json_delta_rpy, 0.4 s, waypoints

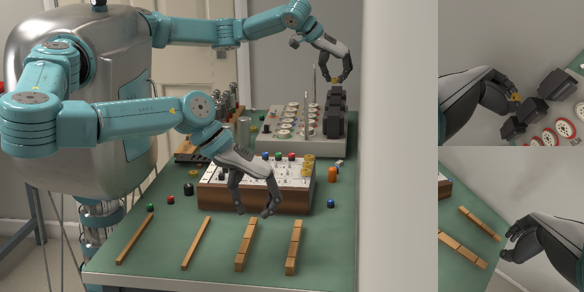R 486 -331 133, -1 0 -100, 100 0 -1, 30, tips 15 24 124, 24 69 126, 6 69 125. L 604 369 207, 0 26 -96, -100 -1 0, 17, tips 16 -30 124, 24 -63 125, 6 -62 125. Base. Camera 675 -1302 643, -23 90 -36, 97 23 -6

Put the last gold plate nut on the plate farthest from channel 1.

{"right": {"thumb": {"thumb_x": 0.2, "thumb_y": 0.1, "thumb_z": 0.0}, "index": {"index_x": 0.0, "index_y": 0.6, "index_z": 0.0}, "middle": {"middle_x": 0.2, "middle_y": -0.1, "middle_z": -0.2}}, "left": {"position": {"x": 1.5, "y": -152.1, "z": -22.5}, "rotation": {"roll": -0.3, "pitch": 0.0, "yaw": -3.4}, "grip": 0.02, "thumb": {"thumb_x": 0.3, "thumb_y": -14.0, "thumb_z": -4.0}, "index": {"index_x": -1.1, "index_y": 6.1, "index_z": -1.7}, "middle": {"middle_x": -0.6, "middle_y": 7.3, "middle_z": -2.8}}, "base": {"forward": 0.0, "left": -0.1, "turn_left": 0.0}}
